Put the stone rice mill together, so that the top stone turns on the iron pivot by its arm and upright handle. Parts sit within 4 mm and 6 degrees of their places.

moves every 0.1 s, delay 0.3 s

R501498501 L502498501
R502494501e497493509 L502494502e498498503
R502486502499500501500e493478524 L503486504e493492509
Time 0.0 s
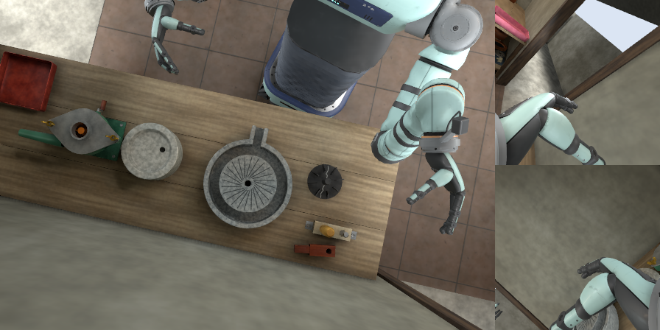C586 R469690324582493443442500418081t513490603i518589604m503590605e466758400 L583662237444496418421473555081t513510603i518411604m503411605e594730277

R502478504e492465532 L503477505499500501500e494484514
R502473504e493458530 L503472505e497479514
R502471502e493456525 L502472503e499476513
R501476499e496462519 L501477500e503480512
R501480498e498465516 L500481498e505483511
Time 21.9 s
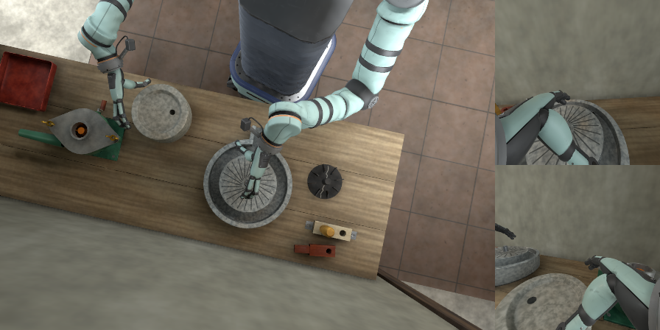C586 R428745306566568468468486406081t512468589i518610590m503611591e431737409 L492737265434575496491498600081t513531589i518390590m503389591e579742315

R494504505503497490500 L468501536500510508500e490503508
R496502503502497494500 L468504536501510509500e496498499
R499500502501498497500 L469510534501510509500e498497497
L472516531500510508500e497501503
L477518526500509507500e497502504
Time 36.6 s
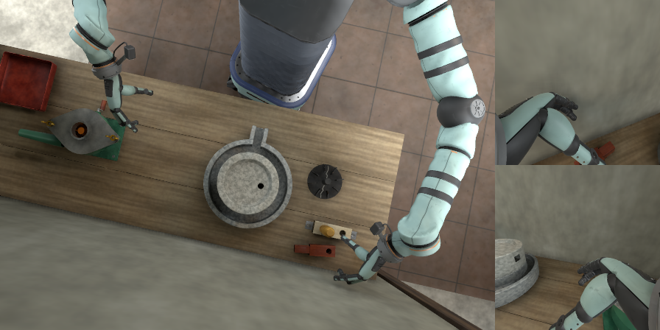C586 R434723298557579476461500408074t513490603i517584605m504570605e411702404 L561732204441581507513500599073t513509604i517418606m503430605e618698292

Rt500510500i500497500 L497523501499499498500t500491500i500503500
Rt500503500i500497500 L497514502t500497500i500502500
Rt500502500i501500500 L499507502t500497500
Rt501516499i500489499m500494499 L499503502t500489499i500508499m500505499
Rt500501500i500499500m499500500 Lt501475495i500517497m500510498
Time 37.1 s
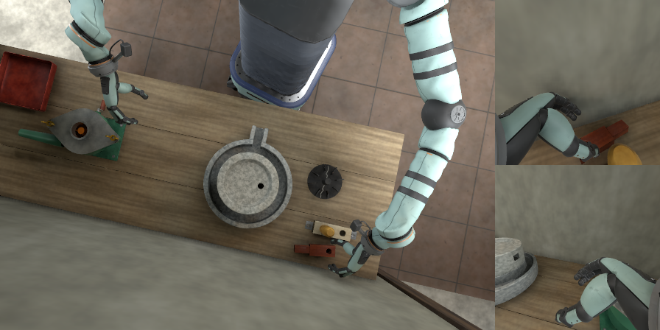C586 R433723299557579476461500408052t513506605i517571606m504570605e411702404 L561751203447585504507500600052t513494605i517429606m503430605e614704293

Rt500506500i500495500m500498500 Lt500499500i500501500m500501500
Rt499494500i500504500m500503501 L500497501t500509501i500493501m500496501
Rm500502500 Lm500494501
hold
hold
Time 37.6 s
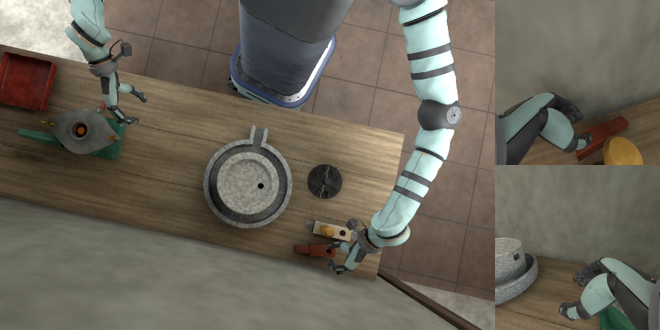C586 R433723299557579476461500408042t513513605i518567606m503568605e411702404 L560754203447585503507501600026t513477603i517441604m504437604e613706293

hold
hold
hold
L500497502
L500497503
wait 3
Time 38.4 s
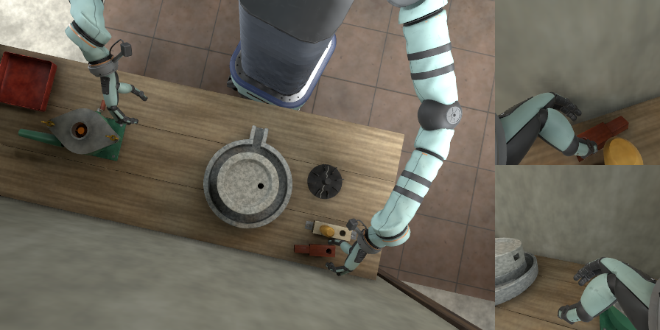C586 R433723299557579476461500408048t512509605i518570605m503570605e411702404 L560753203447585503507501600048t513491605i517431606m503431605e614705293

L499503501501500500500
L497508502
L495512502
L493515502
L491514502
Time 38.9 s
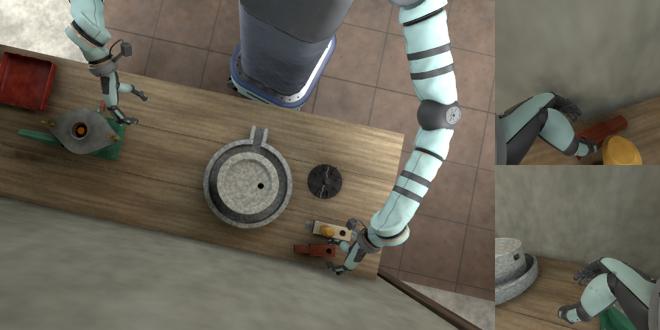C586 R433723299557579476461500408048t512509605i518570605m503570605e411702404 L560755204447585504507500600048t513491605i517431606m503431605e612706293

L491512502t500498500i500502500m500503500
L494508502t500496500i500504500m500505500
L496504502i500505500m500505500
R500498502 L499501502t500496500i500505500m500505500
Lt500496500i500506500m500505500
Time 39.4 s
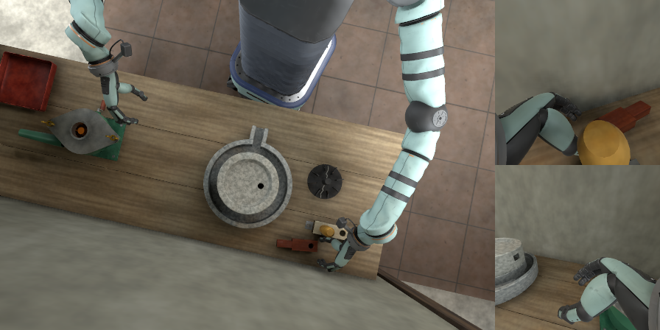C586 R433723299557579476461500408048t512509605i518570605m503570605e411702404 L556763204447585504507500600044t513490605i517432606m504433605e607710293

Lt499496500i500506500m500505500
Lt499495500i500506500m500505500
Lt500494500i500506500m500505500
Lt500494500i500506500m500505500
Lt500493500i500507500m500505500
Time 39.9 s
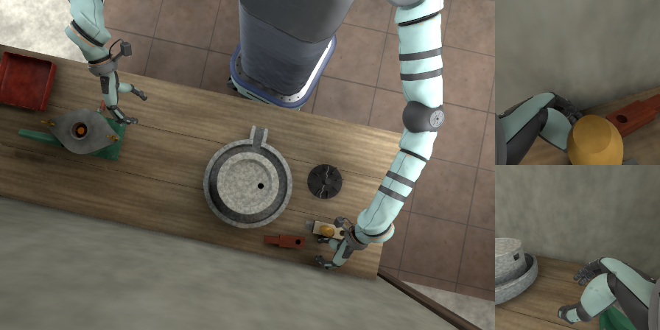C586 R433723299557579476461500408048t512509605i518570605m503570605e411702404 L555764204447585504507500600030t513484605i517441606m504441605e606711293

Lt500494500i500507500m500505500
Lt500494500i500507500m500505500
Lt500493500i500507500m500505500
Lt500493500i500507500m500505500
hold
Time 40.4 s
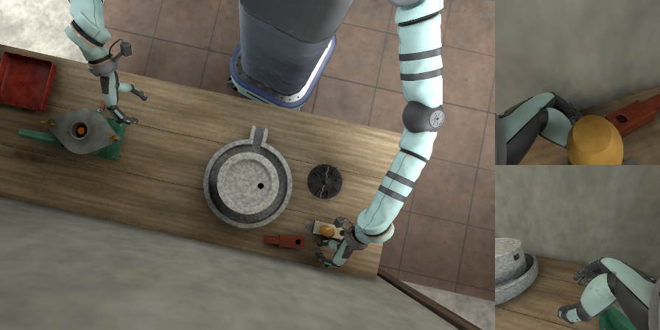C586 R433723299557579476461500408048t512509605i518570605m503570605e411702404 L555764204447585504507500600013t513475605i517451606m504448605e606711293

L500495502t500505499i500491499m500494500
L500491501t500512499i500483500m500487499
L500483501t500518500i500479500m500485500
L500475500t500517500i500481500m500484500
L497472501500500499500t500512500
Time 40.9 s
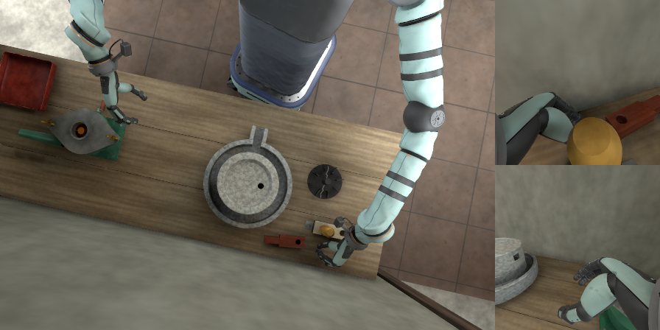C586 R433723299557579476461500408048t512509605i518570605m503570605e411702404 L555763204447585504507500600013t513474605i517449606m504447605e607710293

L491472502500500496500i500494499
L483478505500500492500
L476487508499501488500
L472495510499501486500
L472500511499501486500
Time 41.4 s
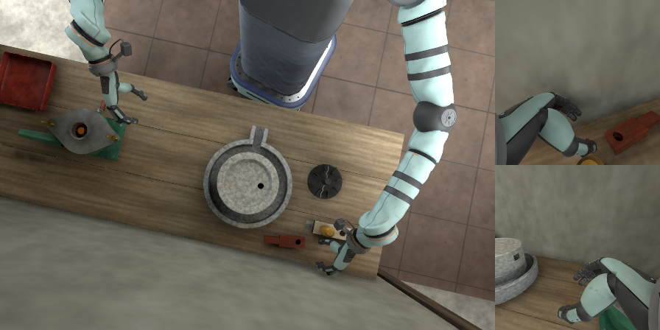C586 R433723299557579476461500408048t512509605i518570605m503570605e411702404 L551750204453588504507499600047t513490605i517431605m504431605e609703291

L476502510499501488500e479495493
L480503509499501490500e481497495
L486503508499501493500e484500497
L491502506499500496500
L496500504500500498500
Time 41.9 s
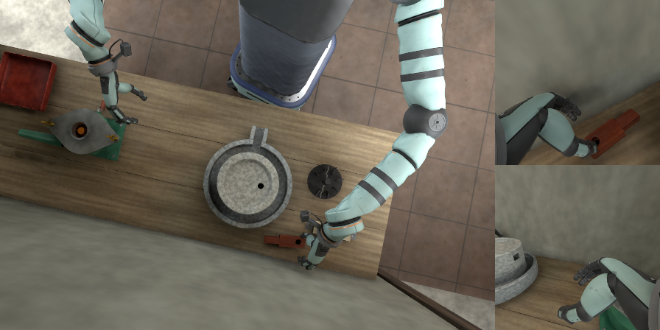C586 R433723299557579476461500408048t512509605i518570605m503570605e411702404 L538751209475597503509499600048t513491605i517431605m504431605e600700287

L499499502500500499500
hold
hold
hold
L500503501
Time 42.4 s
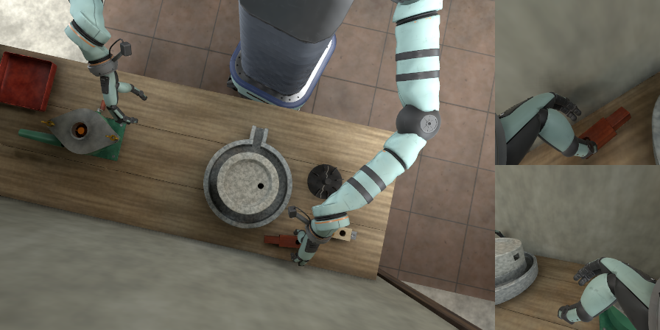C586 R433723299557579476461500408048t512509605i518570605m503570605e411702404 L536753210479598502509500600048t513491605i517431605m504431605e598700287

L499508502
L498514502
L497517501499501500500
L497517501
L497515502500500500500t500497500i500503500m500503500
L499510502t500494500i500505500m500505500
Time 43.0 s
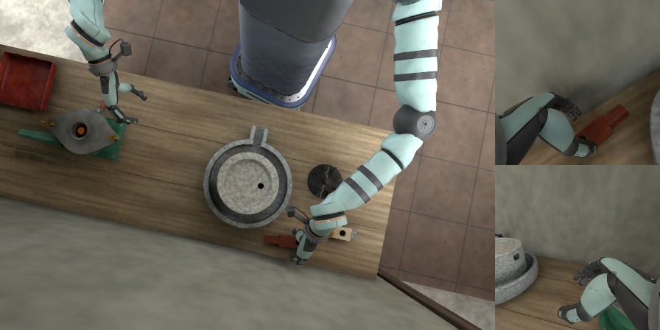C586 R433723299557579476461500408048t512509605i518570605m503570605e411702404 L535758210479598502509500600048t513491605i517431605m504431605e595703287

L499505502i500505500m500505500
L500501502t500496500i500505500m500505500
Lt500496500i500505500m500505500
Lt500496500i500504500m500505500
L500498501t500496500i500504500m500505500
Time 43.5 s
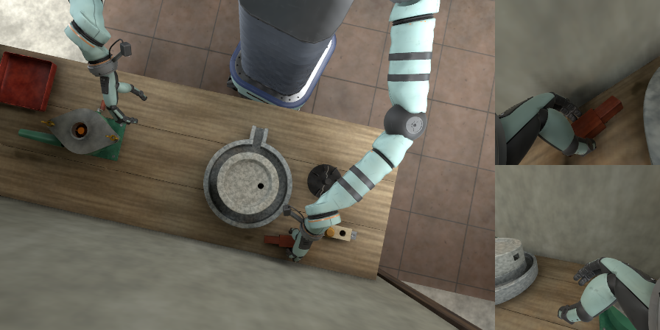C586 R433723299557579476461500408048t512509605i518570605m503570605e411702404 L533764210479598502509500600038t513486605i517435605m504435605e593705288

Lt500495500i500504500m500505500
Lt500500499i500504500m500501500
Lt500495499i500502500m500501499
Lt501487497i500506498m500504498
Lt501479495i500510497m500506498
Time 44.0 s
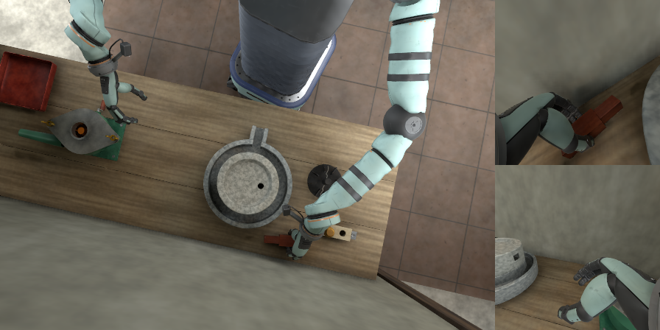C586 R433723299557579476461500408048t512509605i518570605m503570605e411702404 L533764210479598502509500600029t513483605i517441605m504441606e593705288

Lt502479494i500512497m500507498
L501497501m500508498
L501493501500501500500
L501487502i499513496
L501478502500502500500
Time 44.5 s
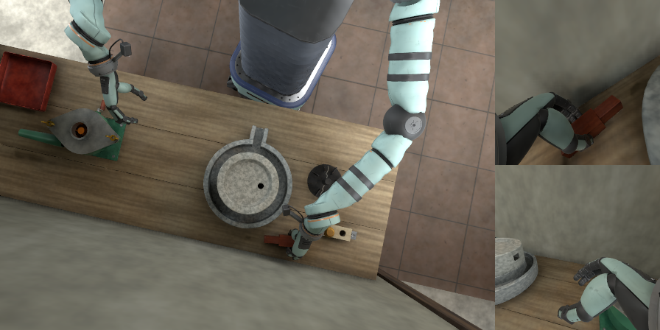C586 R433723299557579476461500408048t512509605i518570605m503570605e411702404 L533764210479598502509500600027t513481604i518441605m503441605e593705288

L502470503500505500500
L503467508500511500500
L505467514500516500500
L508469521500521500500
L509472526500525501500
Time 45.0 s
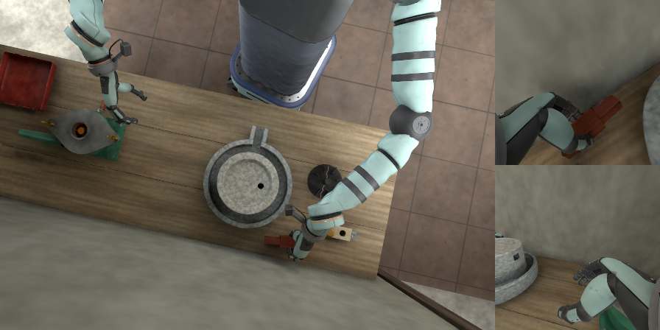C586 R433723299557579476461500408048t512509605i518570605m503570605e411702404 L534754211480598503516500599027t513481604i517442605m503442605e598700287

L509478530500526501500e526490505
L509485533501526500500
L508490534501526500500t500480495
L508493534501526500500
L508496536501526500500
